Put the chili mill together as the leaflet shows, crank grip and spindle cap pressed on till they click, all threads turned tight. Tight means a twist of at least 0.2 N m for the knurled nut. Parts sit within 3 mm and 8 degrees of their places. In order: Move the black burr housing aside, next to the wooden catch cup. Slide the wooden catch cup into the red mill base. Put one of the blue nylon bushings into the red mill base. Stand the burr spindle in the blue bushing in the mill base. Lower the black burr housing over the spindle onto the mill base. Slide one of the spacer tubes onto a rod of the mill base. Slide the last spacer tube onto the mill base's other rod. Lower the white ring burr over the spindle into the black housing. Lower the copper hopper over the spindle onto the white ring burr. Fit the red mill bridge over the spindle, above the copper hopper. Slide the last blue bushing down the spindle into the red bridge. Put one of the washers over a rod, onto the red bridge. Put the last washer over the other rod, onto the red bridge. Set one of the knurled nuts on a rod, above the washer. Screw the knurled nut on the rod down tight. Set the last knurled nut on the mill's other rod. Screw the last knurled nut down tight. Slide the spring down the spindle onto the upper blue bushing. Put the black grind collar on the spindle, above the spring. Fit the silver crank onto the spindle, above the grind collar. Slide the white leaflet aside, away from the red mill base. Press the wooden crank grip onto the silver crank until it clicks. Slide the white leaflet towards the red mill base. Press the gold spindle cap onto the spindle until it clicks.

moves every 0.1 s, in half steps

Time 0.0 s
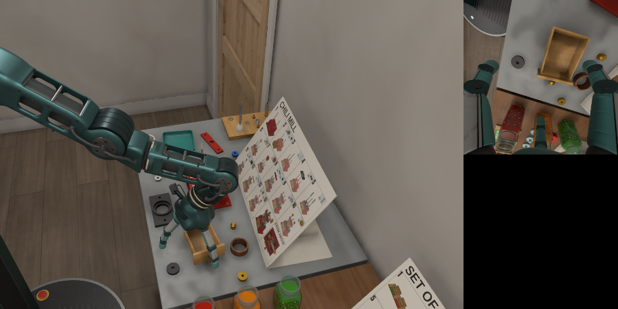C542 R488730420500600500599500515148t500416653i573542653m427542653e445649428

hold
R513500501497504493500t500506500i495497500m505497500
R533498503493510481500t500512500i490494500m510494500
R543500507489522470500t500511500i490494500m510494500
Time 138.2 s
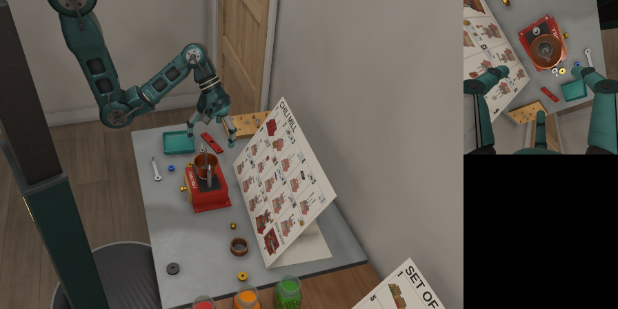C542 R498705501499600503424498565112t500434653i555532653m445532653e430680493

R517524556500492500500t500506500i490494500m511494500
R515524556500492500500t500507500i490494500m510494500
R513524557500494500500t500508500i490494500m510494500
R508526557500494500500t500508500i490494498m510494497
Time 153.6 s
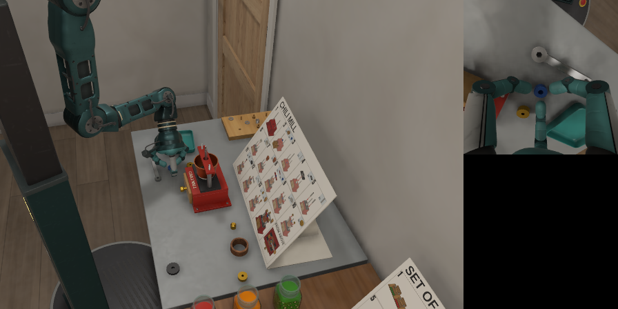C542 R461754511500600500472500596033t500475637i521512636m479512637e412680483

R500514500
hold
hold
hold
Rt500506500i496498500m505497500
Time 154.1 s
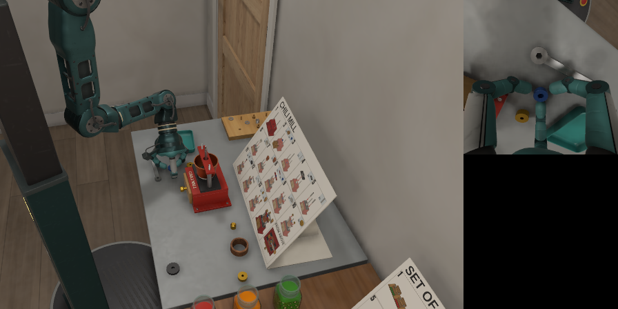C542 R461756511500600500472500596033t500475637i521512636m479512637e412680483

hold
Ri496498501
Rt500504500i496498500m505497500
Ri496497500m505497500
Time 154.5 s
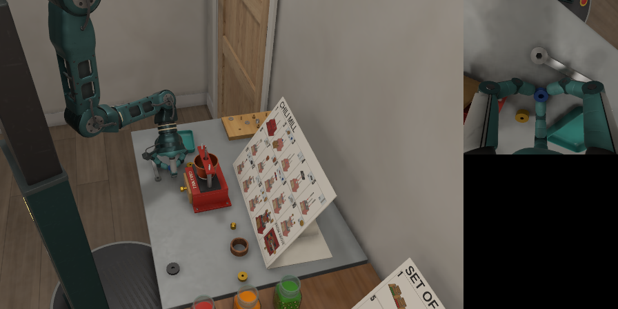C542 R461756511500600500472500596021t500481637i517510637m484509637e412680483

Rt500504500i495497500m505497500
Rt500500498i497499498m502499497
Rt500503497i494497495m506497495
Rt500505495i492495492m509495492
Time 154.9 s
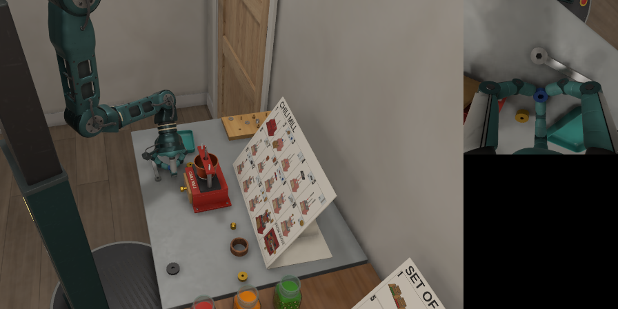C542 R461756511500600500472500596018t500482636i515509636m485508636e412680483

Ri492495494m508495494
R500494500t500505497i493496496
R500486500
R499478503500496500500t500504498
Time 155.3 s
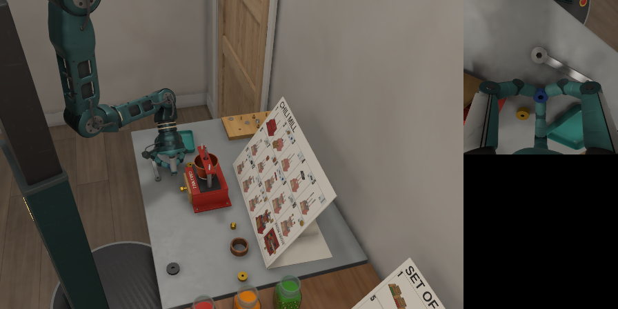C542 R461754511500600500471500596017t500483635i515508636m485508636e412680483

R502468510501490502500
R506448515501480504500
R510424520504468505500
R518404513504464505500
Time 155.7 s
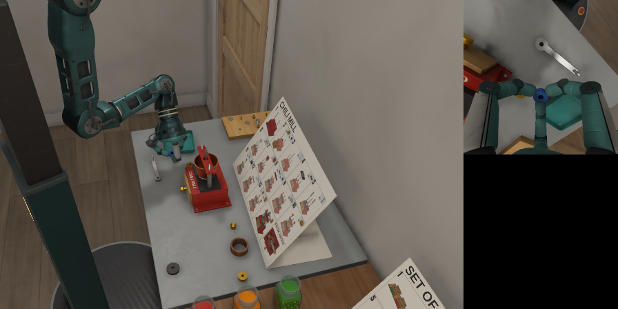C542 R463740515497600502455497589017t500483635i515508636m486508636e411680482

R528390500502464506500
R534386483501466508500
R539388468501468508500
R544394452500472506500
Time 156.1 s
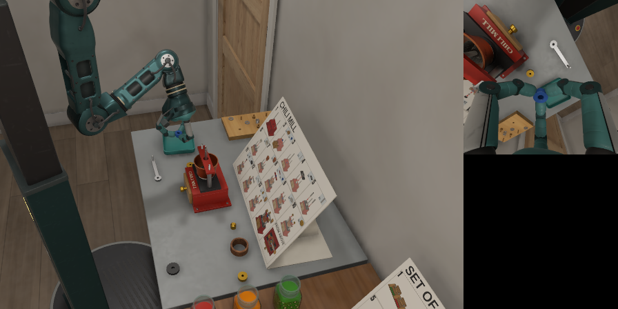C542 R470716510492600502435493575017t500483635i515508636m486508636e413680485

R545404438498474505500
R554416428499474503500
R567432423498476501500
R573460428497488493500
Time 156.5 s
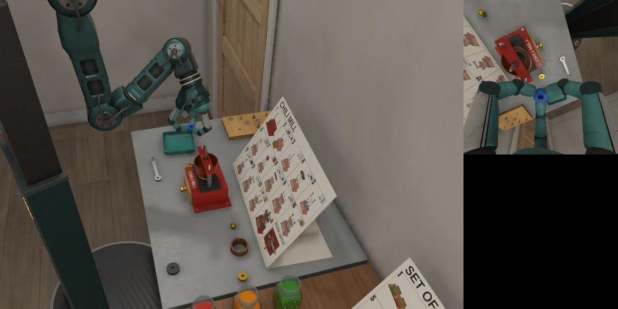C542 R483700495490600500423493563017t500483635i515508636m486508636e422681491

R571498439496506484500
R551526460498514484500
R525538482500512489500
R507532495500506494500
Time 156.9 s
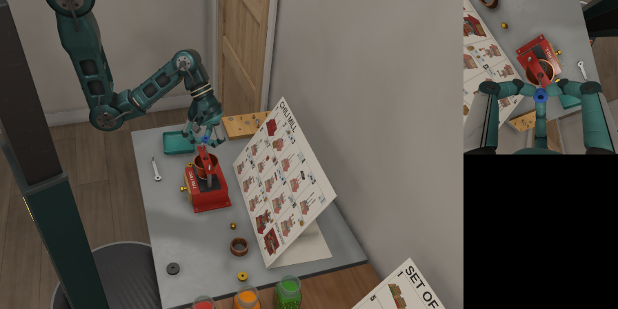C542 R492705488498600500427499569017t500483635i515508636m486508636e424680491

R500516500
hold
hold
hold
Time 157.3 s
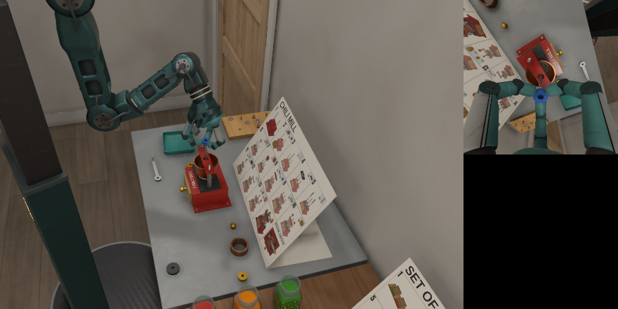C542 R492706488500600500427500569017t500483635i515508636m486508636e423681490

hold
hold
hold
R500502500502500499500
R500506500504500499500i493495495m508494495
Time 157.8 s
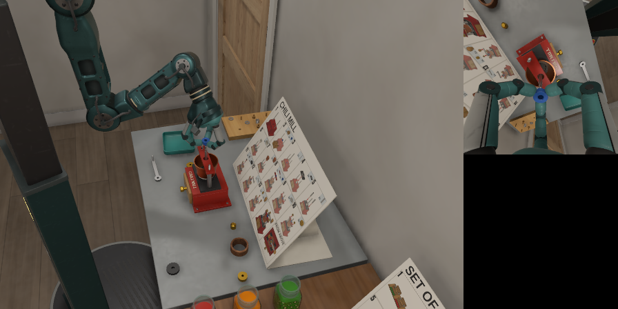C542 R492706488500600500427500569017t500483635i515508636m486508636e422681490

R500508500m508494495
R500508500502500499500m507494495
R500508500m507494495
R500508500m507494495
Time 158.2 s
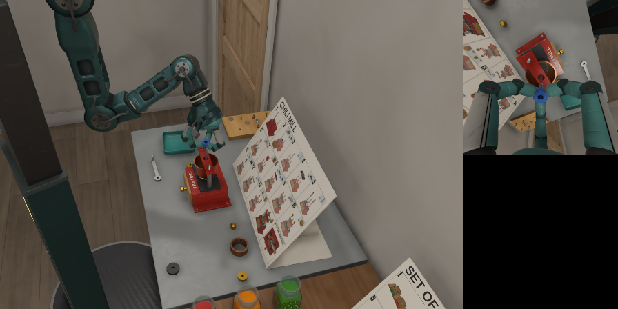C542 R492708488500600502427499569017t500483635i514508635m486508636e421681490

Rm507494495
Rm507494495
Rm507494495
Rm507494495
Rm507494495
Rm507494494
Rm507494494
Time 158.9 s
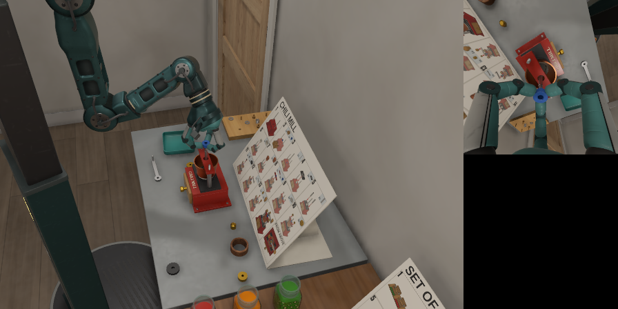C542 R492708488501600502427499569017t500483635i514508635m486508636e421681490

Ri493495496m507494495
Ri493495496m507494495
Rm507494495
R500502500i493495495m507494495
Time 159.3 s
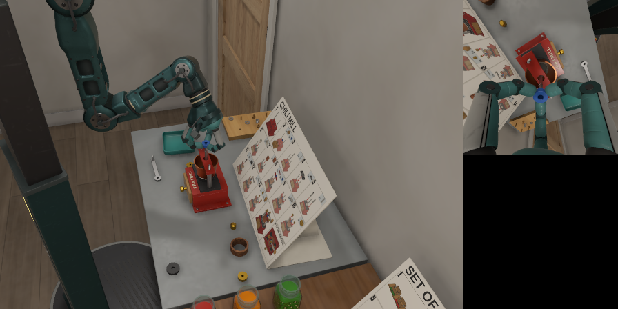C542 R492708488501600502427499569017t500483635i515508636m486508635e421681490

R500508500i493495495m507494495
R500514500i493495495m507494495
R500518500i493495495m507494495
R498520501i493495495m507494495
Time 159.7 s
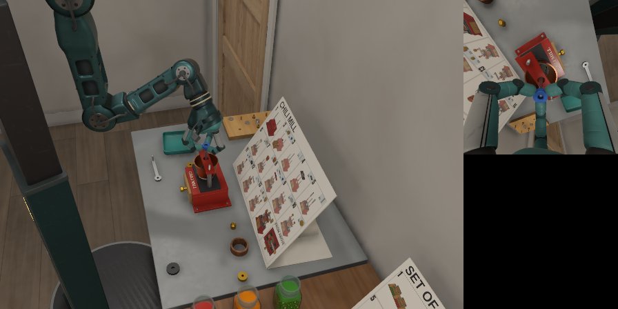C542 R492711488500600502427499569017t500483635i514508636m486508635e420681490

R498526501i493495495m507494495
R498532501i493495495m507493495
R500532500i493495495m507493495
R500528500i493495495m507493495
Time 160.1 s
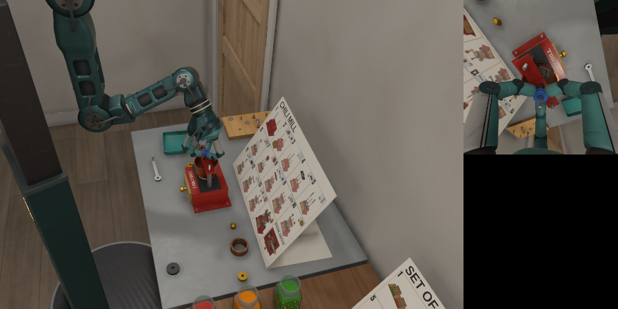C542 R492717488500600502427499569017t500483635i514508635m486508636e417681490

R500522500i493495495m507493495
R500516500i494495495m507493495
R498510501i494495496m507493495
Ri494495496m507493495
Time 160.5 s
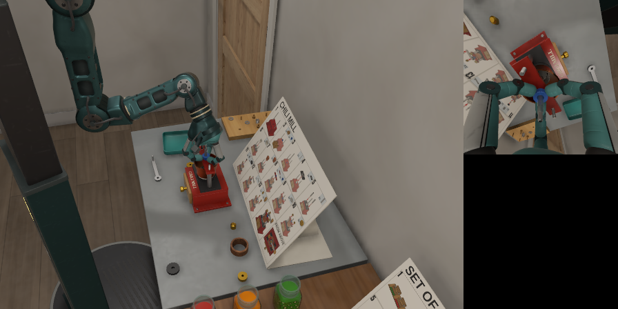C542 R492721488501600502427499569017t500483635i514508635m486508636e416681489

Ri494495496m507493495
Ri494495495m507493494
Rt500503499i495496497m505495496
Rt500501500i498499499m502498499
